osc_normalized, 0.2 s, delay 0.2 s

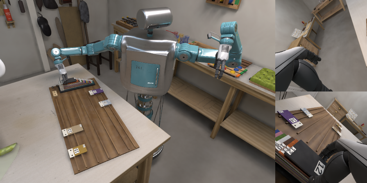R 169 -620 88, 0 0 -100, 75 67 0, 52, tips 15 13 124, 21 80 125, 5 80 125. L 314 411 450, 0 0 -100, -100 0 0, 96, tips 15 12 123, 21 -106 124, 4 -106 125. Base. Camera 1277 176 937, -79 -15 -59, -23 97 5

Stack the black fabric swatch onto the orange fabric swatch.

[0.000, 0.000, 0.000, 0.000, 0.000, 0.000, 0.22, -0.006, -0.081, 0.029, 0.004, 0.055, 0.013, 0.004, 0.033, 0.009, 0.000, 0.000, 0.000, 0.000, 0.000, 0.000, -1.00, 0.000, 0.000, 0.000, 0.000, 0.000, 0.000, 0.000, 0.000, 0.000, 0.000, 0.000, 0.000]
